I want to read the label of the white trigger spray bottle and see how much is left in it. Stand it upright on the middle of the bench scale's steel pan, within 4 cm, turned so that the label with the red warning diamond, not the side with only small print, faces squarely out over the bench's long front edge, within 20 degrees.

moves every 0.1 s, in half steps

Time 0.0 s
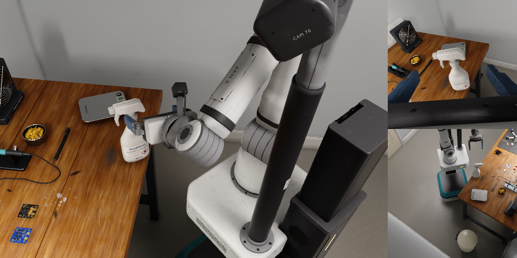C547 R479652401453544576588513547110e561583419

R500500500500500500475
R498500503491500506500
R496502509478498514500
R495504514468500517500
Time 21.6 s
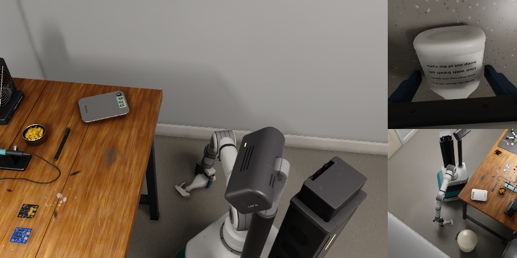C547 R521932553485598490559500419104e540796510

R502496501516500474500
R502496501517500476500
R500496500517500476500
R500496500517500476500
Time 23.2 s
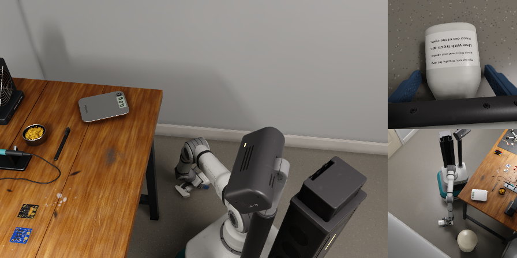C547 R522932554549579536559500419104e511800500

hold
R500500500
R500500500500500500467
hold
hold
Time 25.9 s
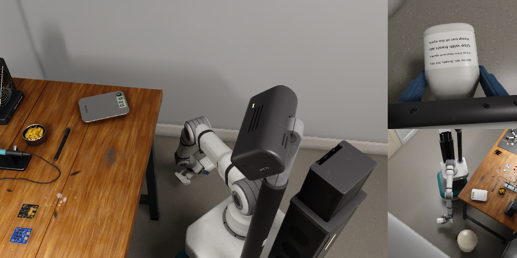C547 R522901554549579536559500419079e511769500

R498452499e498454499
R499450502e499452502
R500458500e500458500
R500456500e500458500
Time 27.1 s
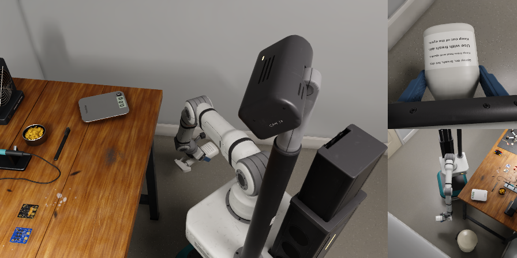C547 R522872554549579536559500419079e511741500

R501454498e500456500
R498452499e498454499
R498450499e498452499
R500448500e499450502
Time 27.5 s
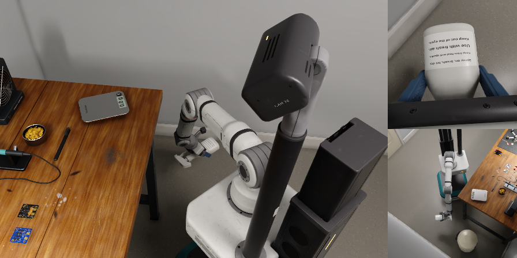C547 R522862554549579537559500419079e511731500

R500452500e500454500
R500454500e500456500
R498452499e498454499
R499450502e500450500
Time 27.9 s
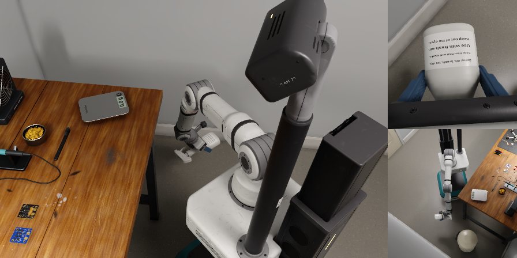C547 R522853554549579537559500419079e511722500

R500452500e500452500
R500452500e500454500
R498454499e498456499
R498456499e498458499
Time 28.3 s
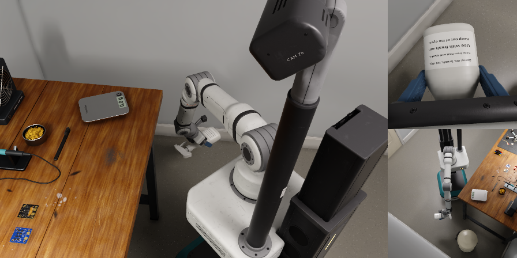C547 R522843554549579536559500419079e511712500

R500462500e500464497
R500468500e501470498
R501476498
R498484499e499484502
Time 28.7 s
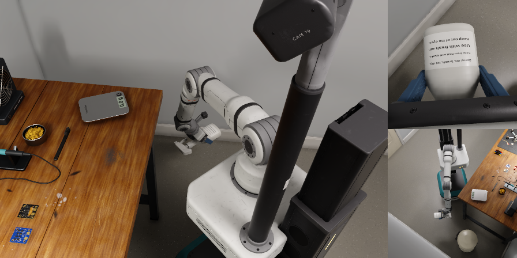C547 R522838554549579537559500419079e511706500

R498488499
R500492500
hold
hold
hold
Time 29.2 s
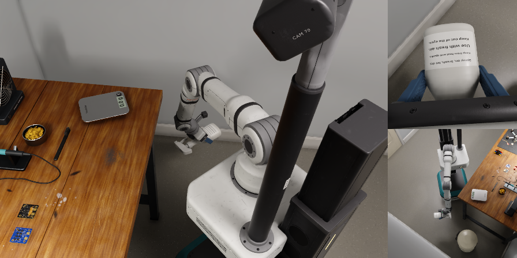C547 R522837554549579537559500419079e511705500

R502468504
R504440508
R506414512
R507404510499500502500
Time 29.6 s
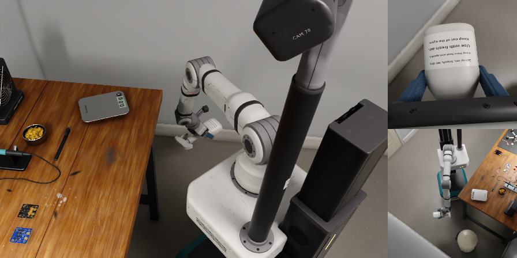C547 R523827555549579537559501420079e511694502

R505392511497500505500
R504388508495502507500
R500388507494502508500
R497388505490500510500
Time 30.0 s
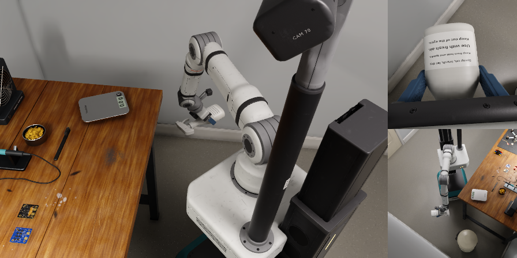C547 R524804557545583534559501419079e514671503

R492388501491500513500
R488388499490500515500
R485388497488500516500
R482388494488500516500
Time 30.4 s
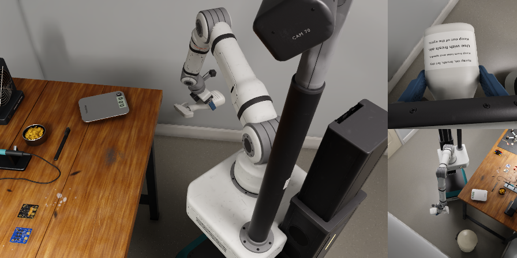C547 R521781557536589527559500420079e519647499

R480390490488500516500
R475390490487500518500
R472390487487502518500
R469392485487502518500
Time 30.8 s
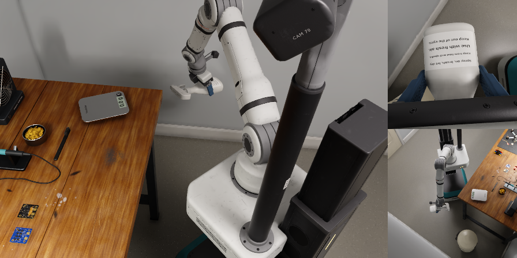C547 R516758555524595518559500419079e524628491

R465394480487500518500
R463394479487500518500
R457394477486498520500
R454396475486498520500
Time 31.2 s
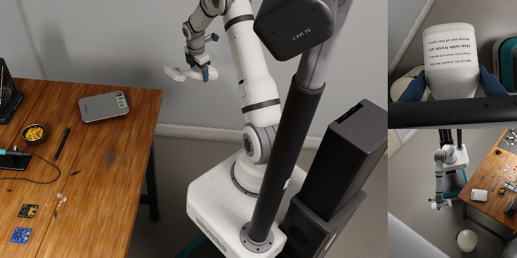C547 R508736550511599508559500420079e528615481

R451398472486494520500
R449400468486492520500
R446402466485488521500
R442404464483486520500
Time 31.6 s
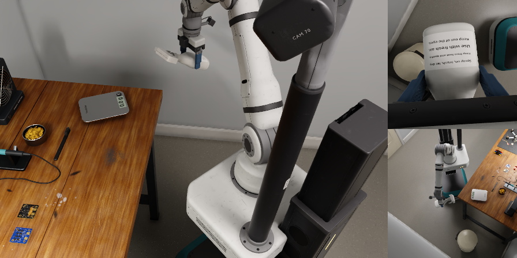C547 R498715543497600497564500423079e530606472

R440408460483486520500
R435410456482484522500
R433412452480484520500
R432416451479484519500
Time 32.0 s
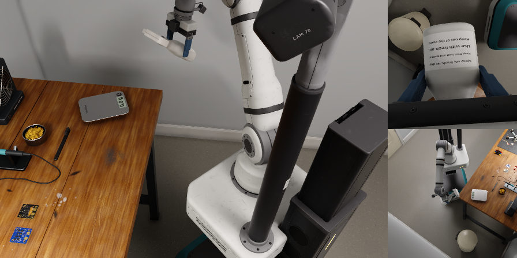C547 R485697533484597483573500431079e531601466

R427422448478482521500
R425426444478482521500
R423430440476482520500
R419436438474480519500
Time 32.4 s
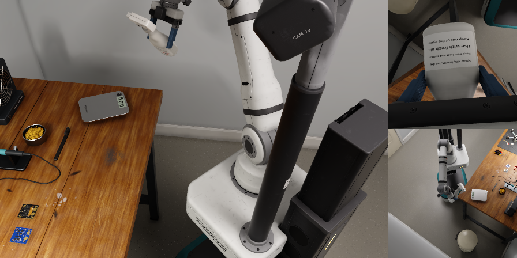C547 R470681520475590465581500441079e528601463

R419446435472480519500
R417454434472480519500
R418462432470480518500
R421472432468480517500
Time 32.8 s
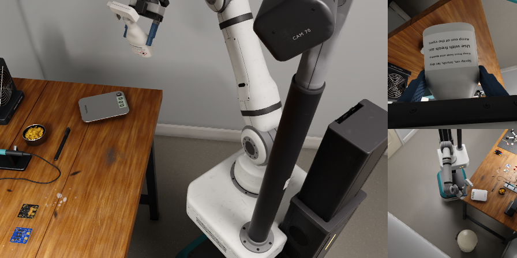C547 R453672506471577443589499454079e521604464

R423484433470480515500
R426496432470480515500
R427514431472480512500
R428530432477478508500
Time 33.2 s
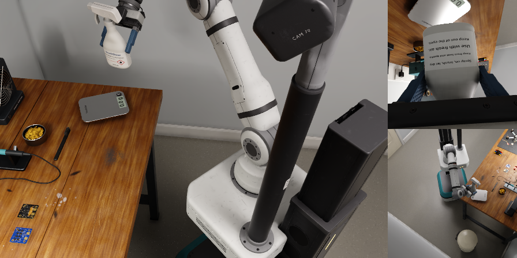C547 R437672491475560424595499469079e510611467

R432548434487480505500
R440560440493486503500
R452566451
R463566462500498500500
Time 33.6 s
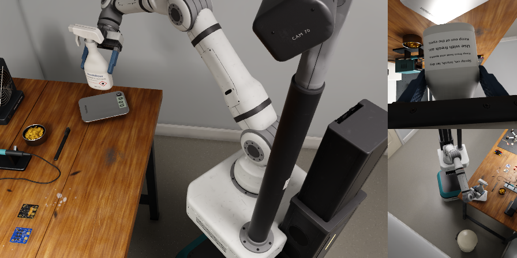C547 R424684477483554418598499479079e499619466

R475556473500498500500
R484542481
R494522491
R500504497
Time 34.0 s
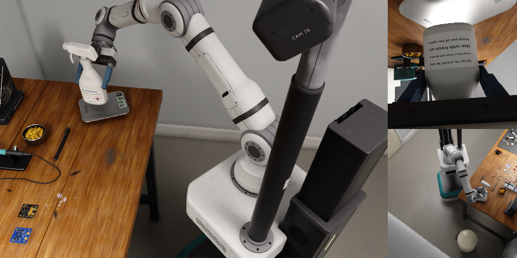C547 R420694473484554418598499480079e495623466

hold
hold
hold
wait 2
R503496500
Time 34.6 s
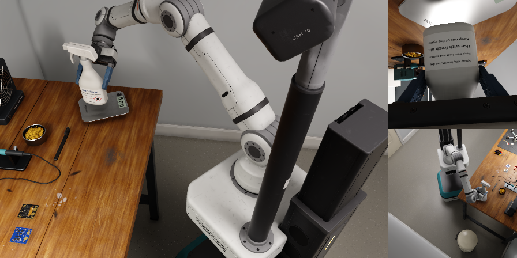C547 R420694473484554418598499480079e495623466

hold
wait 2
R500496500499500502500
R500500500496500502500
R503504500494500501500
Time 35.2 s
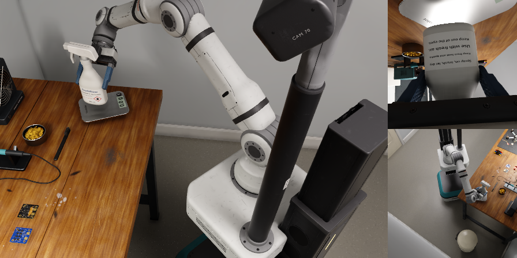C547 R421694473483554417598500480079e495623466

R503506500493500503500
R503504500493500503500
R501504498494500501500
R501504498494500501500
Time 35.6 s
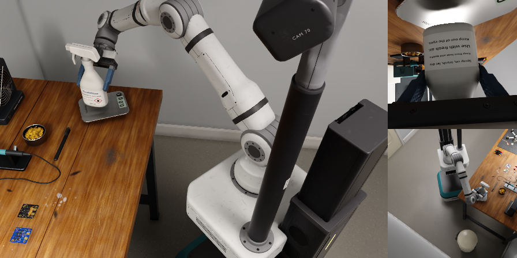C547 R421696473483550415598500480079e494625468

R501504498
R502504501
R502504501
R501504498
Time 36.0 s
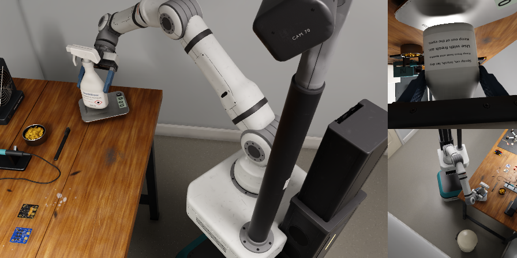C547 R421698473483548414598500480079e494626468

R501504498
R500504500
R502504501
R502502501
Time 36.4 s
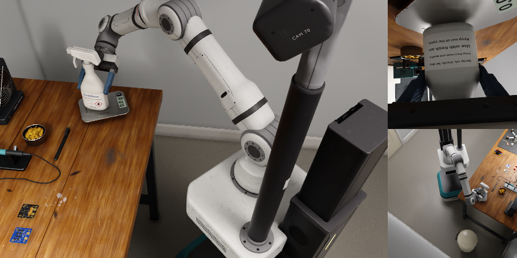C547 R421699473483548414598500480079e493627469

R501502498
R500504500
R500504500
R502504501
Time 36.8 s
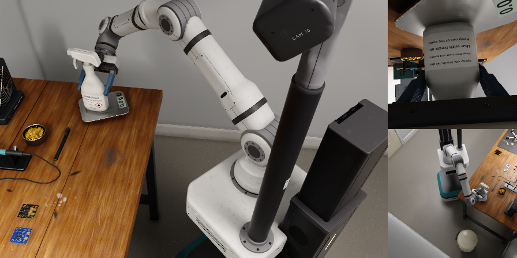C547 R421701473483548414598500480079e493628469

R503504500
R503504500
R500504500
R500496500
